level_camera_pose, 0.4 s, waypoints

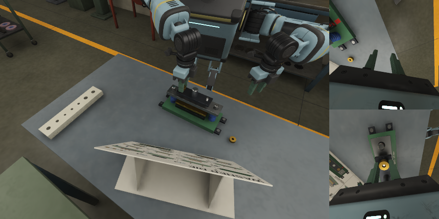R 70 504 511, 0 100 0, 49 0 87, 26. L 379 520 499, 0 100 0, 94 0 33, 37. Base. Camera 650, -1 79 61, 100 2 0
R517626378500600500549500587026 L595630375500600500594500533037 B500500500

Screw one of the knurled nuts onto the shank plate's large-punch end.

R517626378499600500548500588041
